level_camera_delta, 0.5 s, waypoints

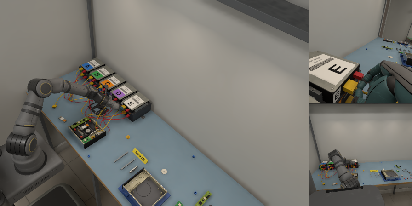R -88 1124 1025, 50 77 39, 72 -12 -69, 0, tips 14 33 90, 16 44 91, 6 37 53. Base. Camera 1203, 7 72 70, 99 -10 0

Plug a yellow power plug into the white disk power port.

R493487501500499500507t500493500i498510501m499500508 B500500500
